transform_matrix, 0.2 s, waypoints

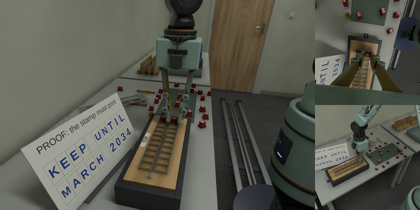R 571 201 104, 0 0 -100, -100 0 0, 24. Base. Camera 511 770 413, 18 -88 -43, -98 -22 3
matrix: 0.003 -1.000 -0.003 0.571 -1.000 -0.003 -0.001 0.201 0.001 0.003 -1.000 0.104; gripper: 0.024
base: 0.000 0.000 0.000

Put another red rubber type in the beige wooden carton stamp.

matrix: 0.020 -1.000 -0.003 0.571 -1.000 -0.020 -0.001 0.198 0.001 0.003 -1.000 0.120
